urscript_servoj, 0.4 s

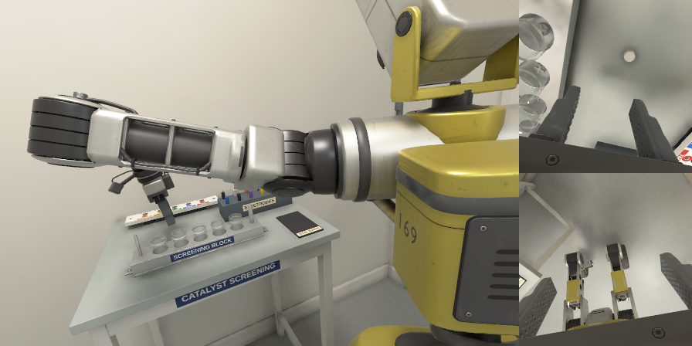R joints 136 33 -105 97 -51 98 -119, 384 -126 279, 0 0 -100, 0 -100 0, 110. L joints 53 121 -68 98 -63 76 102, 221 577 80, 10 -14 -98, 81 58 0, 53. Torso joints 349. Base. Camera -318 195 346, 94 19 -27, 17 -98 -11
servoj([2.3784, 0.5738, -1.8283, 1.6872, -0.8866, 1.7021, -2.0703]) # right
rq_move(0) # right
servoj([0.9303, 2.1122, -1.1828, 1.7103, -1.1035, 1.3210, 1.7839]) # left
rq_move(132) # left
set_torso([0.349])
set_base([0.000, 0.000, 0.0000])

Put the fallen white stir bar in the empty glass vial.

servoj([2.3786, 0.5744, -1.8283, 1.6892, -0.8866, 1.7012, -2.0696]) # right
servoj([0.8461, 2.0198, -1.1864, 1.6373, -1.2813, 1.2701, 1.7694]) # left
set_base([0.000, 0.000, -0.0002])
